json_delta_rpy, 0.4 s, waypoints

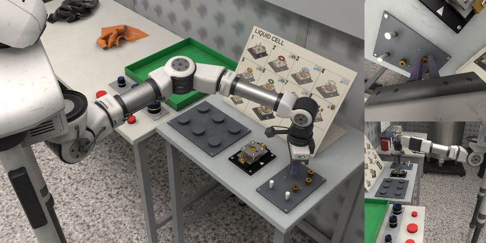R 842 -185 40, 0 0 -100, 47 88 0, 16. Base. Camera 188 -878 1006, 30 70 -64, 91 -42 -4

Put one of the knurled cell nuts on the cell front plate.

{"arm": {"position": {"x": -2.8, "y": 8.9, "z": 52.4}, "rotation": {"roll": 0.2, "pitch": 0.4, "yaw": 8.2}, "grip": 0.00}, "base": {"forward": 0.1, "left": 0.0, "turn_left": 0.0}}
